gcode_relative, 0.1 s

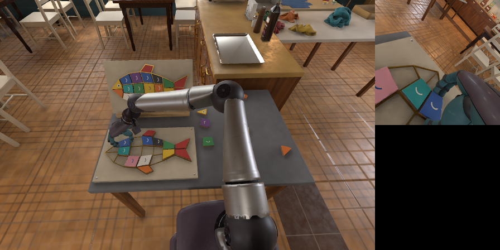R 457 429 32, 1 1 -100, -28 96 0, 50, tips 15 14 124, 24 78 125, 7 79 125, -10 42 56, -22 41 51. Base. Head -3 52. Camera 18 151 704, 62 -3 -79, -5 -100 0

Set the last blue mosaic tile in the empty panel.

G91 G1 X0.0 Y0.0 Z4.9 A0.0 B0.0 C0.0 S56.0
